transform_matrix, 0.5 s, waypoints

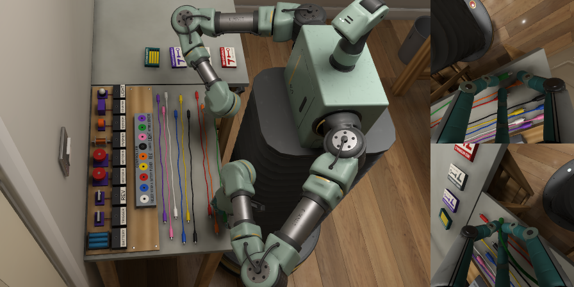R 293 -185 56, 0 -57 -82, -1 82 -57, 1, tips 0 -12 147, 5 4 145, -5 4 146. L 290 221 40, -1 5 -100, -3 100 5, 30, tips 0 38 147, 13 -7 146, -13 -7 146. Base. Camera 534 718 1297, -16 -51 -85, -99 10 12
right matrix: -1.000 -0.011 0.004 0.293 -0.011 0.819 -0.574 -0.185 0.003 -0.574 -0.819 0.056; gripper: 0.001; thumb: 0.000 -0.012 0.147; index: 0.005 0.004 0.145; middle: -0.005 0.004 0.146
left matrix: -0.999 -0.034 -0.005 0.290 -0.034 0.998 0.048 0.221 0.004 0.048 -0.999 0.040; gripper: 0.030; thumb: 0.000 0.038 0.147; index: 0.013 -0.007 0.146; middle: -0.013 -0.007 0.146
base: 0.000 0.000 0.000

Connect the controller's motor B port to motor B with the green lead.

right matrix: -1.000 -0.014 -0.001 0.319 -0.014 1.000 -0.002 -0.159 0.001 -0.001 -1.000 0.075; gripper: 0.000; thumb: 0.000 0.003 0.139; index: -0.009 -0.005 0.135; middle: 0.009 -0.005 0.135
left matrix: -0.999 -0.034 -0.005 0.290 -0.034 0.998 0.049 0.209 0.004 0.049 -0.999 0.040; index: 0.014 -0.008 0.147; middle: -0.014 -0.008 0.147
